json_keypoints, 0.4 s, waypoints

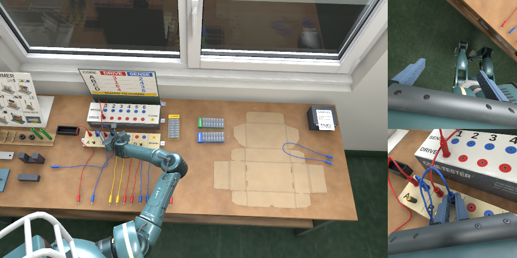R 631 -219 810, 72 17 -67, 23 -97 0, 13. L 225 271 1116, 0 0 -100, 0 -100 0, 110. Base. Camera -117 -360 2196, 42 -16 -89, -34 -94 1
{"right": {"points": [543.9, -239.3, 890.0, 626.9, -202.8, 809.8, 634.5, -234.5, 809.8]}, "left": {"points": [224.6, 271.1, 1236.3, 224.7, 206.0, 1116.3, 224.7, 336.0, 1116.3]}, "base": [0.0, 0.0, 0.000]}

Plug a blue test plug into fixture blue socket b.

{"right": {"points": [543.0, -240.2, 868.2, 624.4, -211.4, 784.2, 628.9, -230.9, 784.2]}, "left": {"points": [225.6, 270.8, 1236.2, 225.6, 205.8, 1116.2, 225.6, 335.8, 1116.2]}}
